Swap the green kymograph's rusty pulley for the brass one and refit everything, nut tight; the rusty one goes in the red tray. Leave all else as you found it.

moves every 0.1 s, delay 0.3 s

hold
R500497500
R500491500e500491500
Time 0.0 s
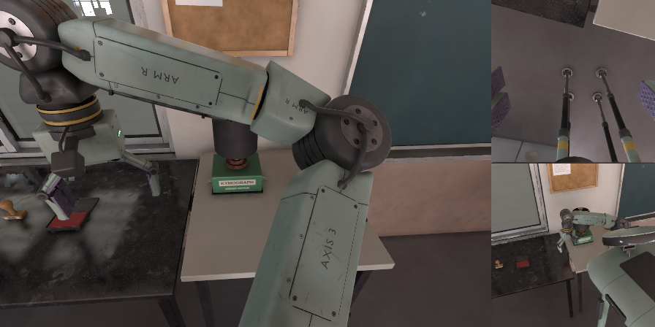C536 R444567319500600500595500531120e529537318

R500486500e500485500
R500487500e501485500
R500494500
hold
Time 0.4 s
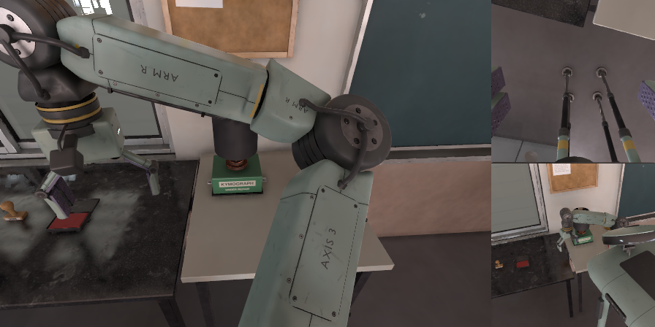C536 R444566319500600500595500531120e529538318

hold
hold
hold
hold
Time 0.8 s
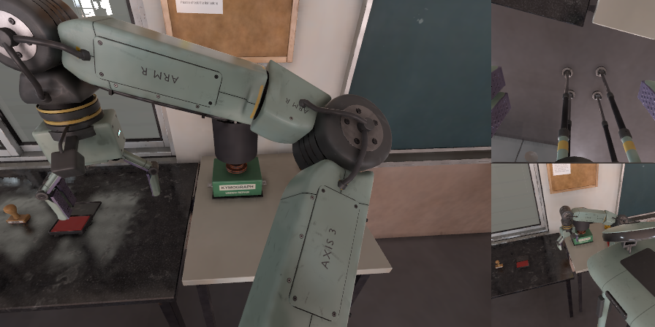C536 R444566319500600500595500531120e529537318

B503497499
B509490497
B516481495
B522473494
B527467492
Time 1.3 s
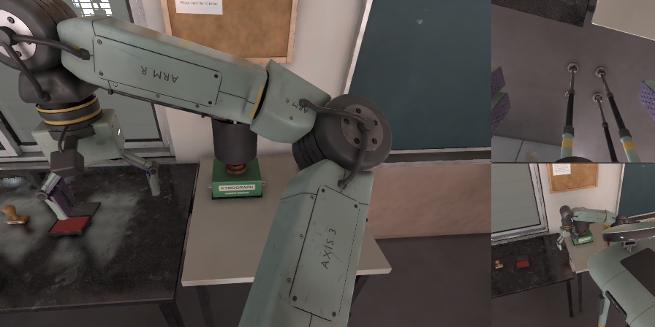C536 R444566319500600500595500531120e528537318

B530465491
B531464491
B530464491
B527467492
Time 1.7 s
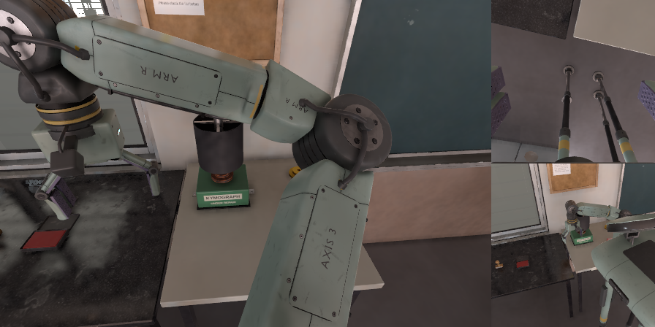C536 R444566319500600500595500531120e527537316

B522473493
B517479495
B511488497
hold
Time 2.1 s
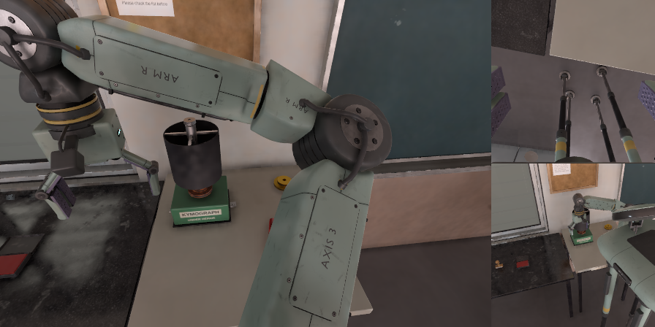C536 R444566319500600500595500531120e527537316

hold
hold
hold
hold
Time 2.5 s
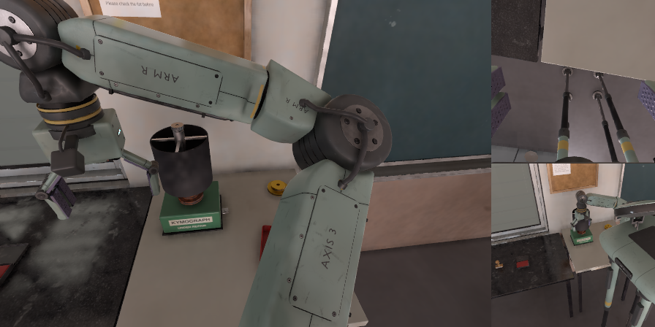C536 R444566319500600500595500531120e529537318

hold
hold
R501498509501503500460
R503496520501506500460
R505494532502510500460
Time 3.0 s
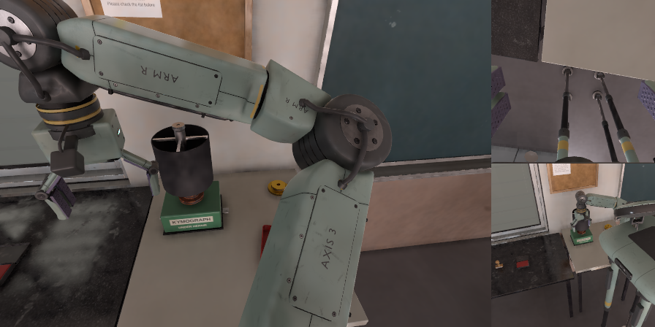C536 R444566319500600500595500531120e529537318

R506492542503514500460
R507490548503516500460
R507489551504516500460
R507489552504517499460
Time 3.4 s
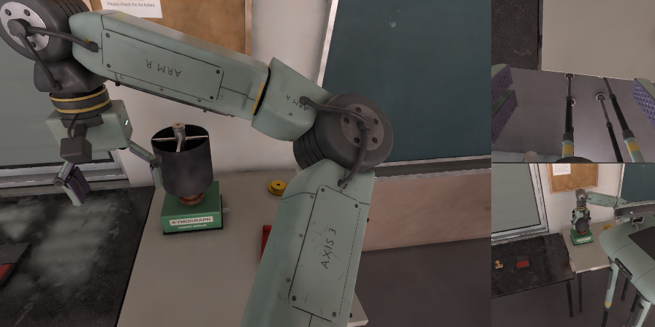C536 R445565328500600502597500522106e529536318

R507489552504517499467e486490500
R507489553505517500500
R507489552505516500500
R507489550505516500500
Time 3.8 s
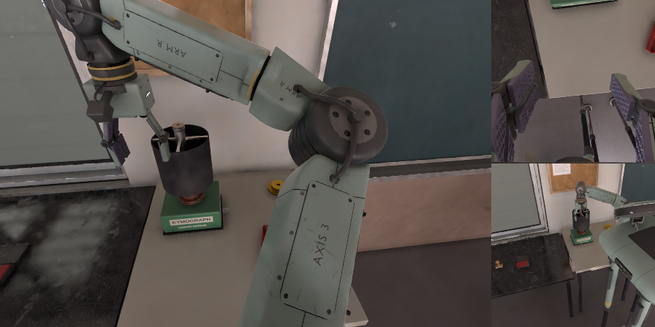C536 R448560349501600505600499498070e526534318

R505491544504514500500
R504493533503511500500
R503495521503507499500
R501497510
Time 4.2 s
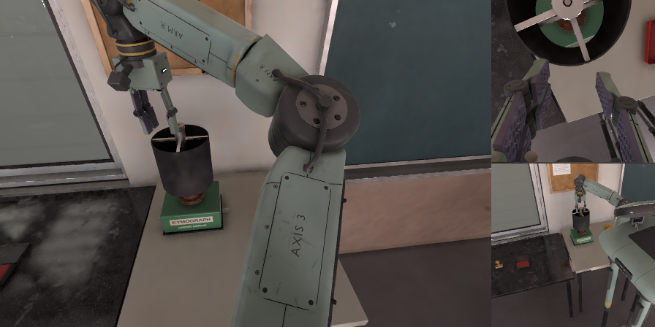C536 R451556371504599510596499474046e517531319

R499499503
R500500501
hold
R500500500500501501500
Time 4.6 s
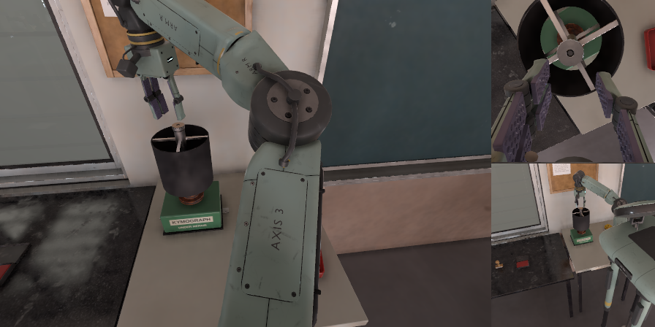C536 R452553382506599512593499463046e511530321

R500502501499504501500
R501504503498506501500
R501506505497508502500
R502506506497509502500
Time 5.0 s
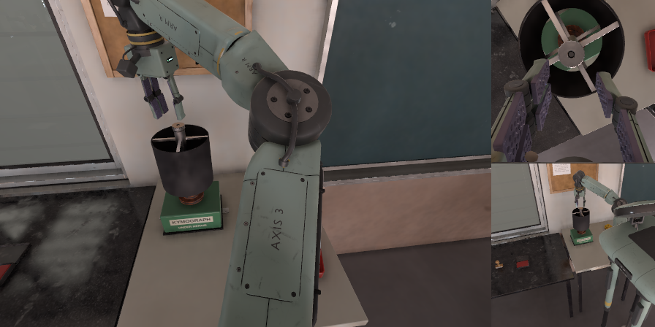C536 R452553382505599513593500462046e511531321

R502506506497510502500
R501506505497510502500
R501507505497510502500
R502507506497510502500
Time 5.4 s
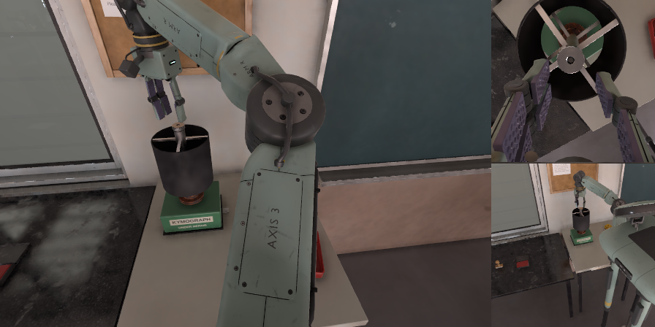C536 R453556384504600508588500452046e510532322

R502508506497509502500
R501509505497508502500
R501512502498505502500
R500515501
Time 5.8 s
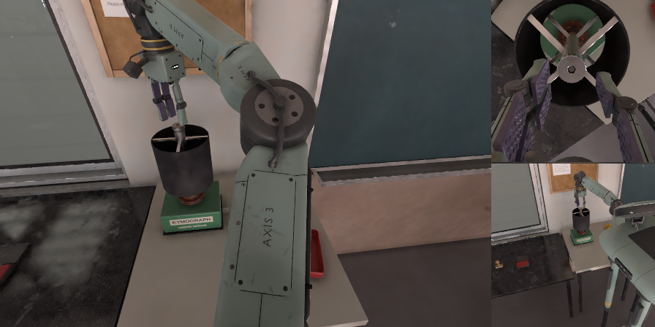C536 R453558386502600503579500439046e508534323

R500510500
hold
hold
hold
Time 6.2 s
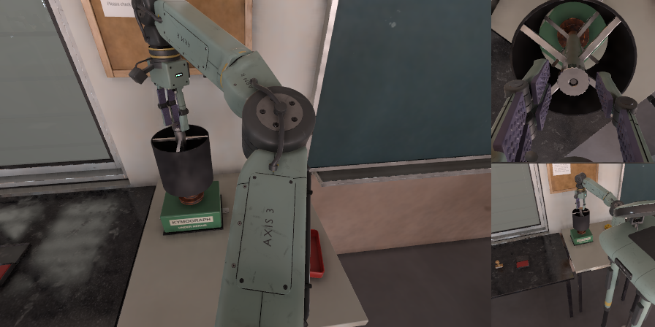C536 R453564388500600500574500433046e509537325

hold
R500500500500520500493
R500500500500540500500
R500500500500550500500
R500500500500553500500
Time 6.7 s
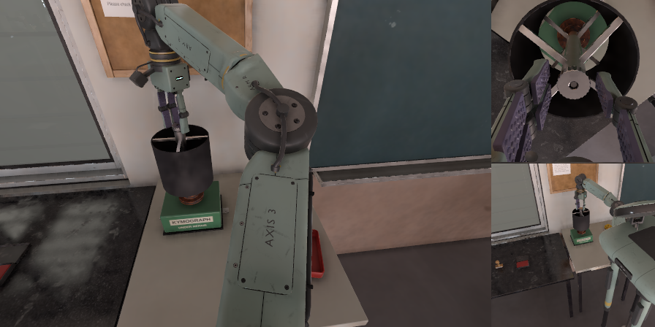C536 R453565387500600500574500433046e509537325

R500500500500555500500
R500500500500555500500
R500500500500556500500
R500499500500555500500
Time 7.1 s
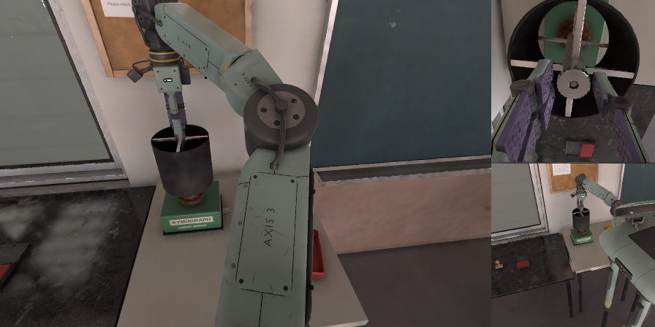C536 R453565387500600500514500401039e509535324

R500500500500554500500e499498499
R500500500500556500500
R500500500500555500500
R500499500500555500500e500501501
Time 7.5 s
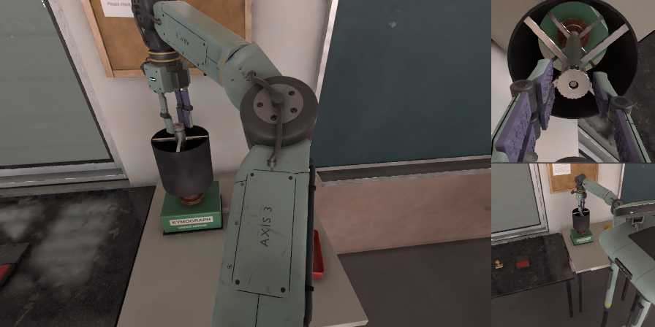C536 R453565387500600500437500423039e509532322

R500500500500555500500
R500501500500555500500e501502501
R500500500500555500500e501502501
R500500500500555500500
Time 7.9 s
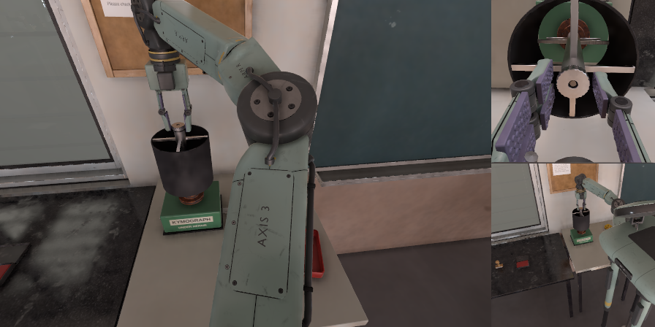C536 R453564387500600500400500496039e509532322

R500500500500556500500e500500500
R500500500500556500500
R500500500500554500500e499499499
R500499500500555500481
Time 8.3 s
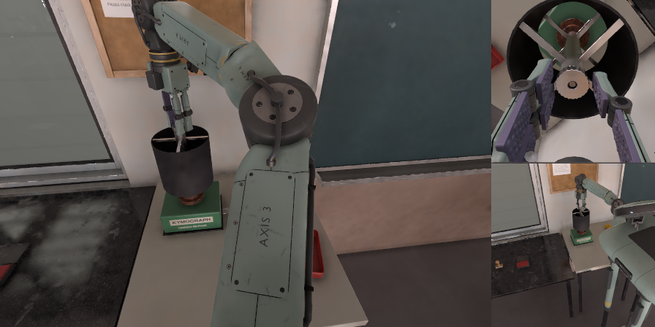C536 R453565388500600500429500571039e509532322

R500500500500551500500
R500500500500542500500
R500500500500506500500
R501500500500470500500
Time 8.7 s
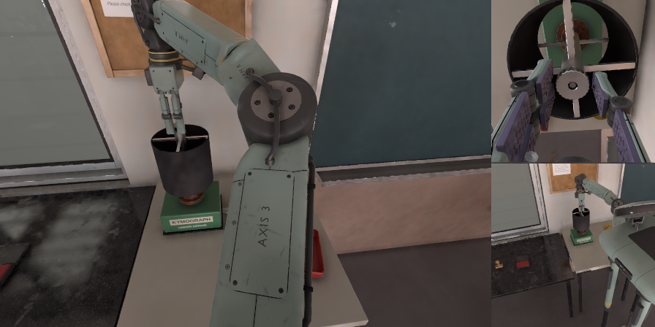C536 R453564387500600500506500600039e509531321

R501500500500452500500
R502500500500445500500
R502500501500443500500
R502500501500443500500
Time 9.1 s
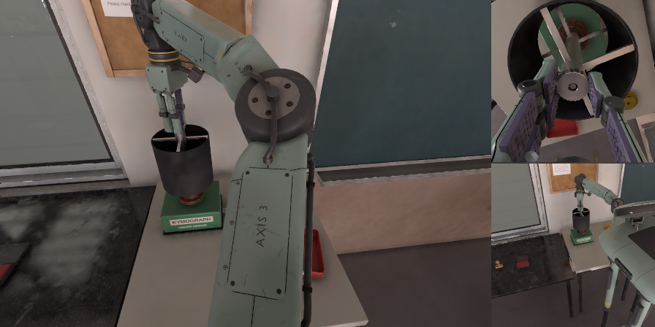C536 R453564387500600500520500598029e509530321

R501500501500444500500
R501500502500445500500
R501500502501443500500
R501500502501444500500
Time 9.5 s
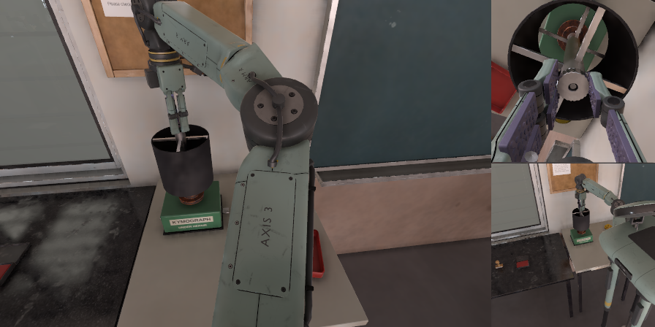C536 R453564387500600500441500581029e509534323

R501500502501445500500
R500500503501443500500
R500500503501444500500
R500500503501444500500
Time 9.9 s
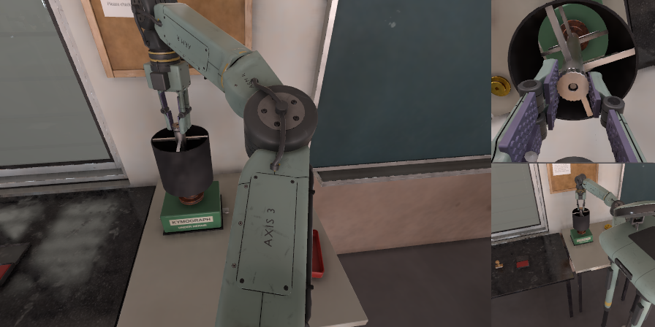C536 R453564387500600499401500511029e509536325

R499500502501443500500
R499500502501443501500
R499500502500443501500
R498500502500444500500
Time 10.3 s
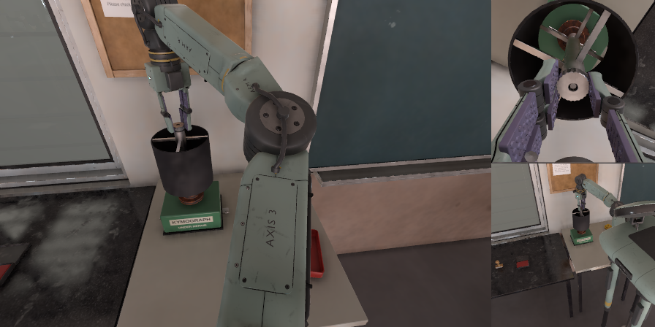C536 R454564387501600499425500434029e509539326

R498499501500443500500
R498499501500444501500
R498499500500444501500
R498499500500444500500
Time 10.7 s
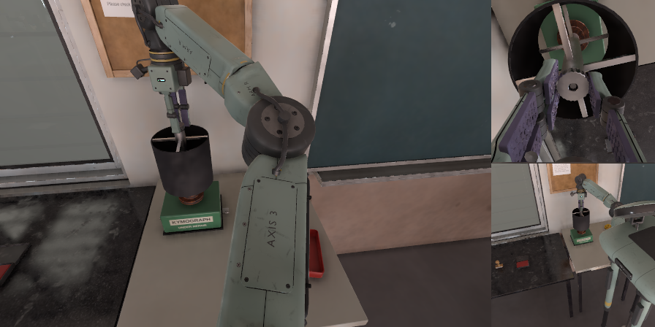C536 R454564387501600500500500400029e509541327

R498499500500444500500
R499499499500444500500
R499499499499444500500e500500499
R499499499499444500500
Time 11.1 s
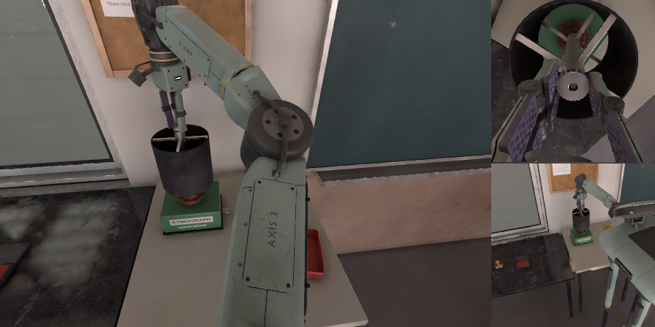C536 R454564388500600500574500433029e509542328

R500499499500446500500
R500499499500453500500e500498499
R500499499499471500500
R500499499500489500500
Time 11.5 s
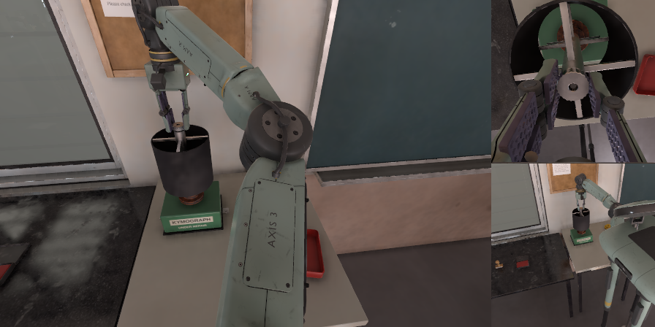C536 R454564388500600500600500510029e509543328

hold
hold
R501499499500520500510
R501499499499541500500
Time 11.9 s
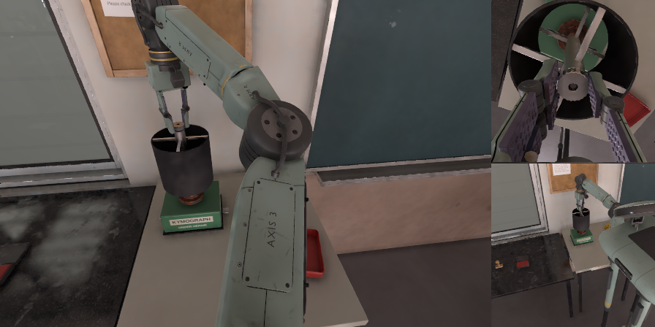C536 R453564388500600500586500552029e509543328

R500500499500552500500
R499501500500553500500
R500500501500554500500
R500500500500555500500
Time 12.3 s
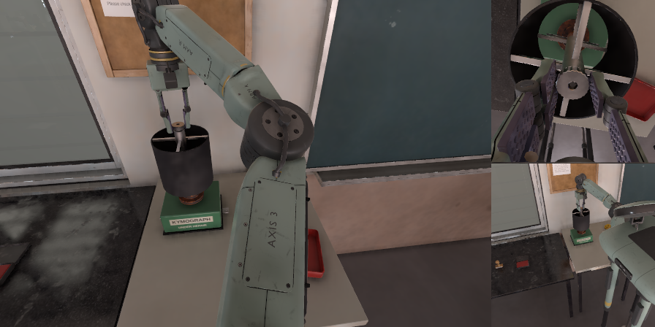C536 R454564388500600500597500524036e509542327

R500500500500556500500
R501500500500555500500
R500500500500554501500
R500500500500555501500
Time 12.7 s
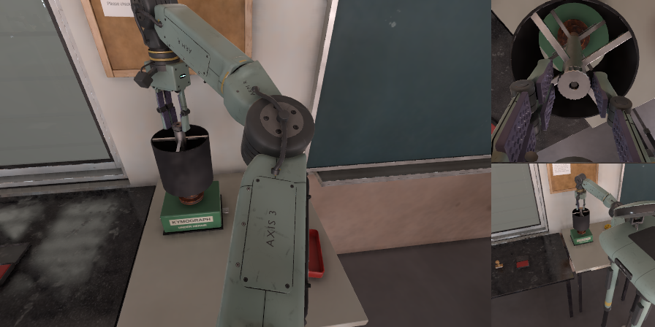C536 R453564387500600500584500445039e509540326

R500499500500555500500
R500500500500555500500
R500500500500556500500
R501500500500556500500
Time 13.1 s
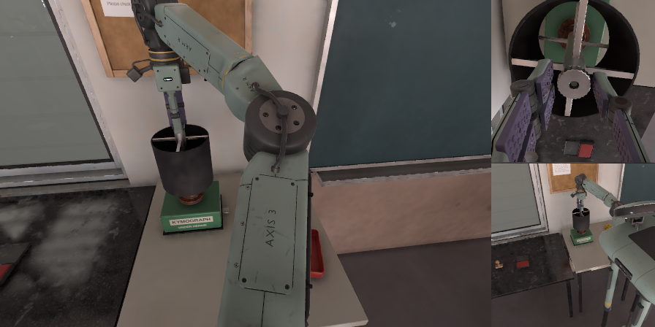C536 R453564387500600500515500401039e509538325

R500499500500556500500
R500500500500555500500
R500500500500556500500
R500500500500554500500
